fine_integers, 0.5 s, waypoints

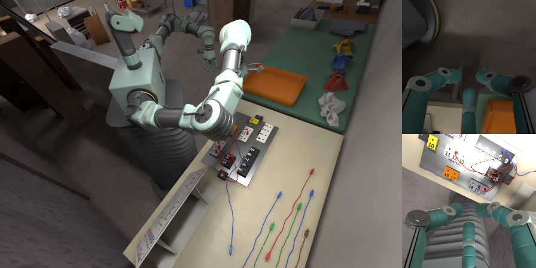R 431 -163 436, 5 5 -100, -69 -72 -7, 22, tips 0 -19 147, 17 10 146, -17 9 146. L 389 426 167, -1 -4 -100, 9 100 -4, 23, tips 0 20 147, 17 -10 146, -17 -10 146. Base. Camera 292 -728 947, -3 60 -80, 99 -9 -10
43059,-16309,43595,-28512,11453,-387,2196,0,-1875,14681,1659,951,14640,-1655,948,14644,38856,42551,16719,-1349,-31317,593,2309,0,1963,14666,1687,-964,14643,-1693,-982,14650,0,0,0

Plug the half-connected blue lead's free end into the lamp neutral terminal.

42363,-20495,40398,-22931,19545,-1491,2237,0,-1871,14685,1682,973,14652,-1678,971,14656,38865,42535,16721,-1351,-31315,591,2303,0,1973,14665,1692,-978,14639,-1698,-996,14647,0,-3,2
